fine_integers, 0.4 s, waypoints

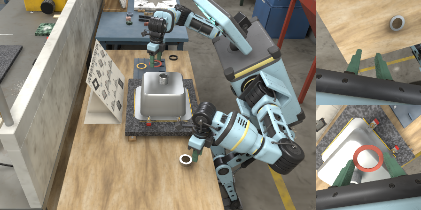R 514 -114 242, 0 -1 -100, -50 -87 1, 67. L 371 486 190, 0 0 -100, -53 -85 0, 31. Base. Camera 580 1259 1076, -5 -77 -63, -100 4 3
51438,-11373,24202,30270,-8098,114,6669,37109,48571,19012,30211,-8614,47,3099,0,0,0

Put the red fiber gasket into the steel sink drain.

47842,-1115,24738,30284,-8094,84,5982,37098,48561,19027,30206,-8612,58,3099,10,-12,0
